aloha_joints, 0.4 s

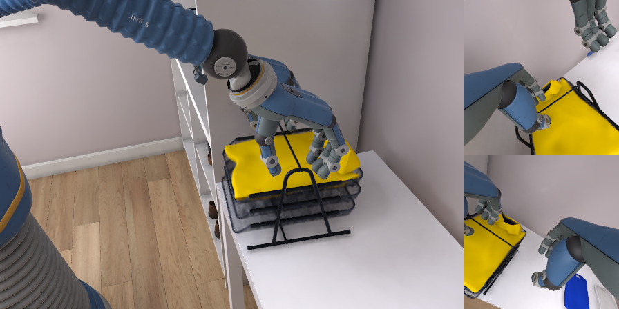R joints 137 16 -1 79 -5 -20 -12, 857 -428 347, 0 1 -100, 100 0 0, 61, tips 27 31 198, 37 118 199, 7 118 199, -22 118 194. L joints 107 -12 56 52 -98 -45 66, 897 -193 294, 17 -1 -98, -97 19 -17, 46, tips 27 -39 198, 37 -110 200, 7 -110 200, -22 -112 194. Torso joints 284. Camera 569 -1142 920, 17 80 -58, 97 -25 -6
[1.869, -0.203, 0.982, 0.907, -1.710, -0.792, 1.159, 0.30, 0.027, -0.039, 0.198, 0.037, -0.110, 0.200, 0.007, -0.110, 0.200, -0.022, -0.112, 0.194, 2.394, 0.286, -0.014, 1.387, -0.086, -0.344, -0.204, 0.39, 0.027, 0.031, 0.198, 0.037, 0.118, 0.199, 0.007, 0.118, 0.199, -0.022, 0.118, 0.194, 0.284]

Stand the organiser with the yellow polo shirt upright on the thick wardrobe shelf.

[1.845, -0.243, 0.968, 0.842, -1.720, -0.768, 1.161, 0.30, 0.027, -0.038, 0.198, 0.037, -0.111, 0.200, 0.007, -0.111, 0.200, -0.022, -0.112, 0.194, 2.406, 0.309, -0.026, 1.385, -0.095, -0.362, -0.218, 0.39, 0.027, 0.031, 0.198, 0.037, 0.118, 0.199, 0.007, 0.118, 0.199, -0.022, 0.119, 0.193, 0.284]
